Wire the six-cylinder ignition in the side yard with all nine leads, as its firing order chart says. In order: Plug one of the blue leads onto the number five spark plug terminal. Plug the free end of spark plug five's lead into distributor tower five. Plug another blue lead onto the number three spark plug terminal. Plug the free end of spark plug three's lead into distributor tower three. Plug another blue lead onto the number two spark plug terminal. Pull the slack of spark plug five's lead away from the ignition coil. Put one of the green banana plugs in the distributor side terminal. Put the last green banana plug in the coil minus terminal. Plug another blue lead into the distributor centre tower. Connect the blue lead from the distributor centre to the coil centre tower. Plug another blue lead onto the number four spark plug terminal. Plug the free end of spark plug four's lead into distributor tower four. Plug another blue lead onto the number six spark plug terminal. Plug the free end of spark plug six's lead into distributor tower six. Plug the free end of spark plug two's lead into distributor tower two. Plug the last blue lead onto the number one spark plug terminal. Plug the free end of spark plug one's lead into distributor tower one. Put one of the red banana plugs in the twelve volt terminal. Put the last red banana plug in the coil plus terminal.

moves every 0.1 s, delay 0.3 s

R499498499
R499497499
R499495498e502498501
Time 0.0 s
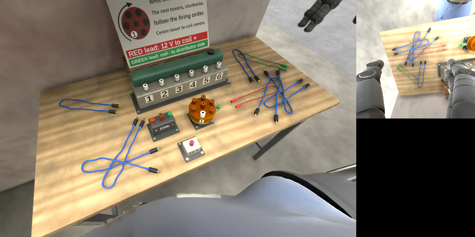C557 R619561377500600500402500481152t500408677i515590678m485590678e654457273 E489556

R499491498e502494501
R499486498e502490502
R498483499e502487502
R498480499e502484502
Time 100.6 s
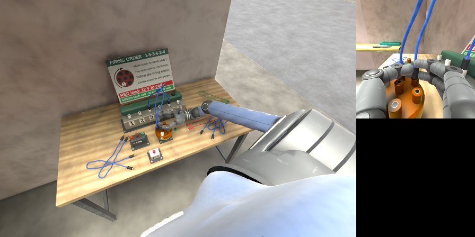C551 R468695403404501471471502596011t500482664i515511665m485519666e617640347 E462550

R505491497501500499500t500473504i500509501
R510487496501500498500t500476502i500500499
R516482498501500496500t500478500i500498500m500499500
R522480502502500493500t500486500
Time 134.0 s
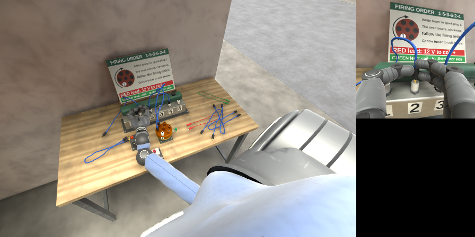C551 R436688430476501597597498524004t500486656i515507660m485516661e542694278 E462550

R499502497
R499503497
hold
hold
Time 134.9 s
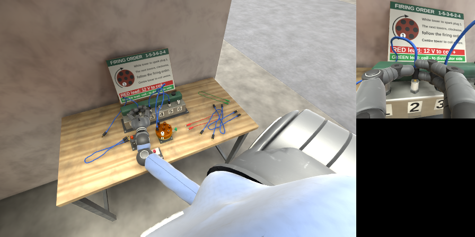C550 R436689430476501597597498524004t500486656i515507660m485516661e542694278 E462550

R499510498
R500509497
hold
R499508499
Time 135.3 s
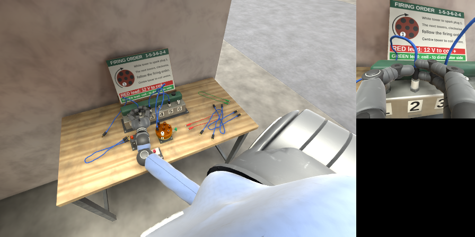C550 R436691430476501597597498524003t500486656i515507660m485516661e542694278 E462550

hold
hold
R499504499
R499501499e502500502
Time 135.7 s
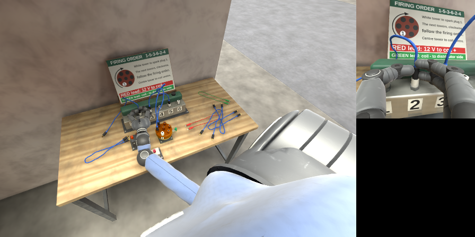C550 R436692431476501597597499524003t500486656i515507660m485516661e542694278 E462550

R499499499e502500503
R499498498e501500502
R499498498
hold
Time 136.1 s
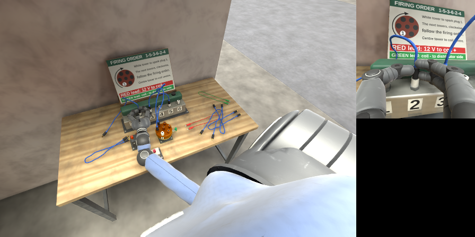C550 R436691430476502597597498524003t500486656i515507660m485516661e542694278 E462550

hold
R499499499t500514492i500488492m500485492
R499500499t500505497i500499496m500494495
Rt500493501i500512499m500504498
R499500498t500489502i500516500m500507499
R500498497t500488503i500515501m500507500
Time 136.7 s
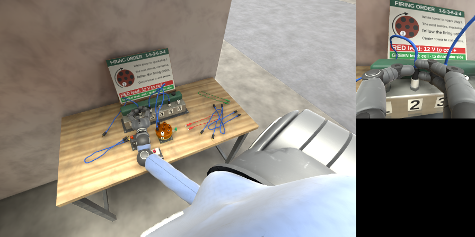C551 R436691430476501597597498524004t500486656i515507660m485516661e543694278 E462550

R501494495t500492502i500510501
R502491491499500500500t500498500i500503500m500502500
R503488486498500500500
R505484481496500499500t500501500
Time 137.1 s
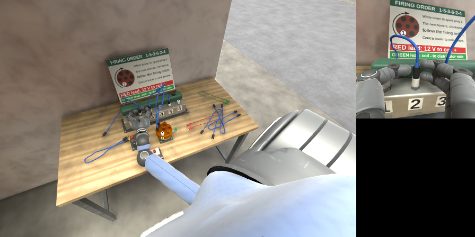C551 R436691429476502597597498524027t500474659i515524660m485524660e543694277 E462550

R506480476493500499500i500499500
R506478471490500498500
R507477469489500498500e496500480
R508477469488500498500e491500481
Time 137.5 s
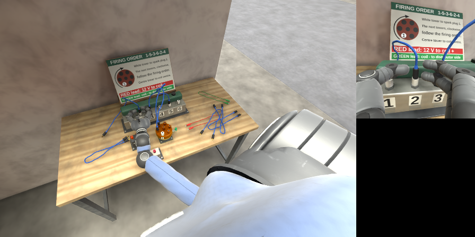C551 R438685421476509597597499524027t500475658i515524660m485524660e544694271 E462550

R507478470488500497500e483499480
R505482475490500498500e480499483
R503486481492501499500e481499488
R502492490496501499500e487499494
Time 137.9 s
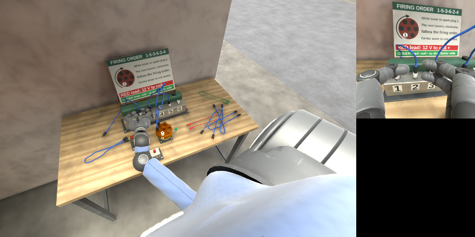C550 R441677410476525594597500525027t500475659i515524660m485524660e541694261 E462550

hold
R500499499
R500499498500500500500
R502499498t500496500i500504500m500504500
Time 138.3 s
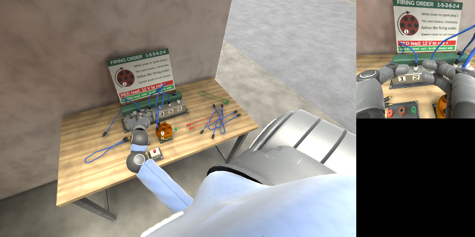C550 R443673403477534591597501525027t500475659i515524660m485524660e536694258 E462550

R511500499t500488502i500513503m500513503
R522501500499501501500t500485509i500521516m500521516
R536502501t500483516i500517516m500517516
R544504502499500501500e548498501
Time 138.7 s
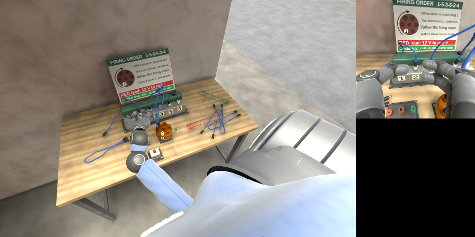C550 R444673403477534591597501525030t500473659i515525660m485525660e538694257 E462550

R549505504499500500500i500503504m500504505e553497504
R550505505499501499500e551495504
R550505507498501497500m500506502
R549505509497500495500t500500499m500507501
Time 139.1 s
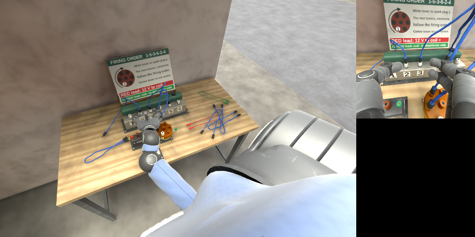C550 R460675404477536591597503524066t500455674i515545676m485542676e556694257 E462550

R549506511497500493500t500499500
R548506513497500492500m500504500e543490514
R547506516496500489500m500503499e540489519
R546507519496500487500m500501499e534489522
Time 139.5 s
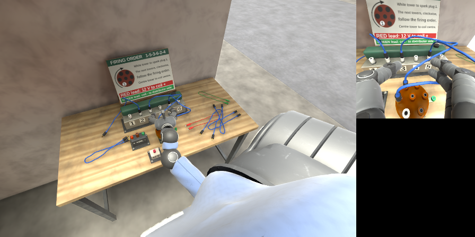C550 R482678408479540589597498523069t500454675i515546677m485546678e576690259 E462550

R544507522495500485500t500503500m500498499e528490527
R541506524494499482500e522491532
R539506527493498480500m500499500e517491540
R539506531492498478500e518488549
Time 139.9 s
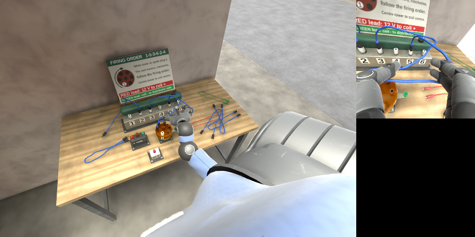C550 R505682417488550586595480525072t500451676i515545677m485546677e591685268 E462550

R540506533491497479500i500505500m500522502e523483552
R544506537489495480500i500509500m500536504
R551506542489494482500t500504500i500513500m500550505
R505500501500500501500t500515494i500504485m500543492e499500501 B500500500
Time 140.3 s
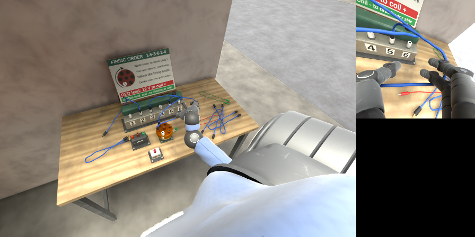C550 R519686427502560580586459529052t500451675i515537676m485513672e601680291 E462550

R499502497502500504500t500520484i500506483m500545487e475526466 B500500500
R498512488502499506500t500519481i500509483m500549487e466543440
Rt500510486i500507487m500549495e471542435
Rt500503495i500504492m500548503
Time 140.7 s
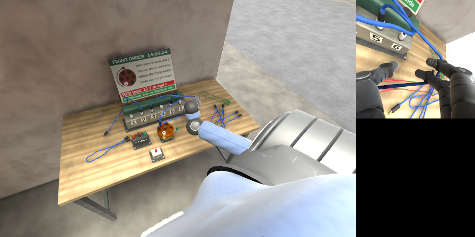C550 R524687435510567574574445540046t500450672i515532668m485505662e616664319 E462550

Rt500496503i500503497m500549508
R505502493t500494506i500502501m500548510
R506498496t500495505i500500504m500548511
R507494500i500499505m500548511
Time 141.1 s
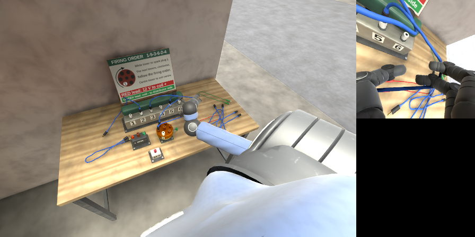C550 R520689433509567574572445541036t500467656i515537651m485514646e614665317 E462550

Rt500495501i500499507m500549511
R504495501i500499506m500550509
R503495501t500494500i500498506m500551508
R502495500t500493500m500551507
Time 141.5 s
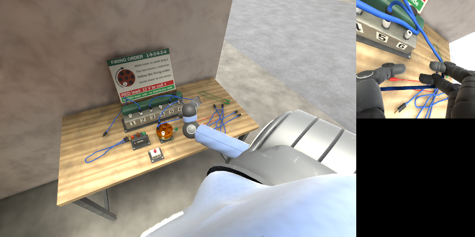C550 R519690431508567574576448539039t500467661i515538655m485520652e612667314 E462550

R502496500i500497503m500552505
R502496500t500493500m500551504
Rt500493499i500496501
Rm500550502
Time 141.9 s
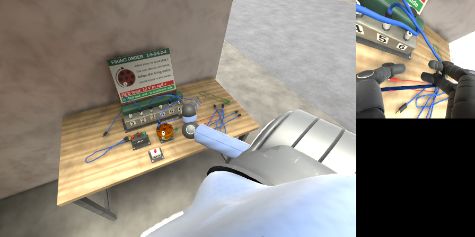C550 R519690430508567574576448539043t500465662i515537661m485524659e612666316 E462550

R500494500501497503500t500490508i500506514m500563508
R499493498501496505500t500478518i500513520m500568509e465547418
R500493496501495507500t500479517i500513518m500563506e454551406
R502491497502496508500t500485509m500552497e439553402
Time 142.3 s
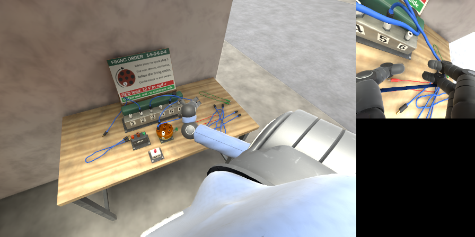C551 R518690430508567574576448539046t500463661i515536663m485527662e610668314 E462550

R504491499502497509500t500486502i500499502m500528497e421552404
R504492499501497509500t500480497i500504497m500505499e409547411
R503493498501496508500t500490496i500506496m500499499e404540423
R501494498501495508500t500504496i500502496m500500498e399533437
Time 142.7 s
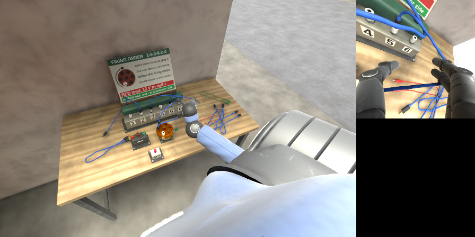C551 R515688429499568573576453545084t500446681i515552683m485553679e598681290 E462550

R498495496500494507500t500514498i500498498m500506499e397525451
R497495496500493506500t500514499e398517466
R496496495500493506500t500512500i500491499m500496496e400511479
R495496495499494506500t500523497i500481497m500486490e403506493
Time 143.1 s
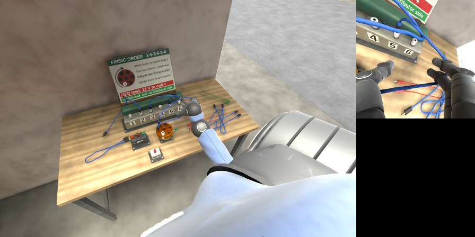C551 R514686428490568573579461547082t500439677i515549679m485539678e570692269 E462550

R495495496499493506500t500524496i500479493m500484487e411501509
R494497495498493505500t500515497i500488491m500494488e420497520
R492498494498494505500t500499500i500499492m500504493e440495528
R492497495498494505500t500496495i500501486m500503494e461495534
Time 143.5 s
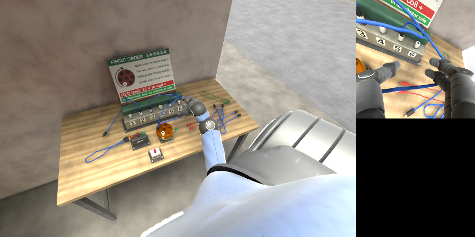C550 R513684427480567572578467553050t500459676i515536677m485527671e539694265 E462550

R493497495498494505500t500494496i500502490m500503497e485497535
R494496496498495505500t500495496i500502492m500502498e522501530
R494496495497495505500t500497495i500501498m500500501e551503526
R496496495497494505500t500498495m500500501e571501524
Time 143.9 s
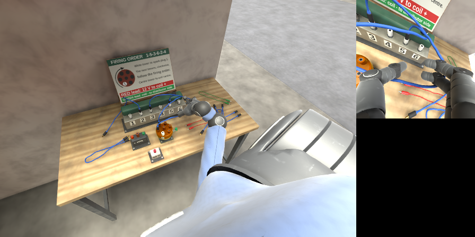C551 R511683425470567568576473559038t500466672i515528663m485524660e522693274 E462550

R496496494496492505500t500499495i500499501e582497524
R496495493496492505500t500500496i500498501m500499500e579492524
R496495493496492505500e567490522
R495495493496492505500t500500497i500509504m500513504e557489520
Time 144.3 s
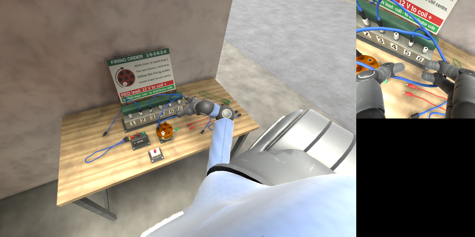C551 R510682423462567564573479565041t500463666i515529659m485524660e549693283 E462550

R496494493496491505500t500496506i500518517m500522517e552486519
R498493492496490504500t500487514i500515515m500518515e558481522
R501493491495488503500i500508511m500510511e565475525
R502492490495487503500t500492508i500505505m500508506e562472527
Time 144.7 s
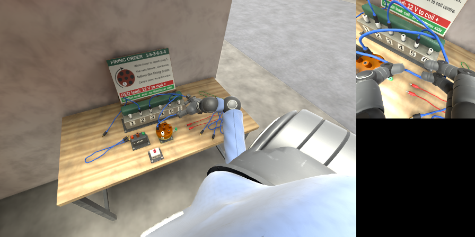C551 R508681421451568555566487574045t500463662i515531662m485529662e574689291 E462550

R504491489495486502500t500497503m500508505e558469527
R507490488495484501500t500500501m500507504e559463528
R509489487495484500500t500501499m500504501e556458529
R510491488496485499500t500501499e549459525
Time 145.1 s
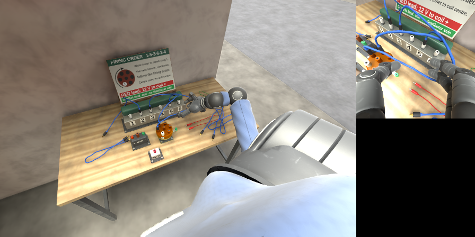C551 R509678417441569542554495584074t500450677i515546677m485546678e601677301 E462550

R509493490497487499500m500501500e541463521
R505495493m500500499e524476513
R500497496499497500500
Rm500500499
